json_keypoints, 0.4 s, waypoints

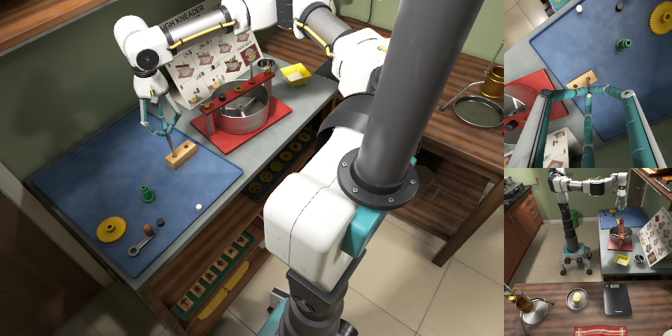R 591 -106 992, 0 0 -100, 87 49 0, 4, tips 0 -6 198, 8 5 199, -8 5 199. Base. Camera -73 263 1677, 43 -47 -78, -77 -63 -5
{"arm": {"points": [591.7, -106.3, 1112.2, 580.9, -111.8, 992.2, 601.9, -100.2, 992.1], "thumb": [0.0, -6.0, 198.1], "index": [7.9, 5.4, 199.0], "middle": [-8.1, 5.4, 199.0]}, "base": [0.0, 0.0, 0.000]}

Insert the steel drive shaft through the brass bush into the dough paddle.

{"arm": {"points": [583.4, -213.9, 1237.1, 559.6, -226.5, 1116.6, 610.6, -198.1, 1117.7], "thumb": [0.0, 17.9, 187.2], "index": [-25.1, -14.7, 180.6], "middle": [24.9, -14.5, 180.6]}, "base": [0.1, 0.1, 0.000]}
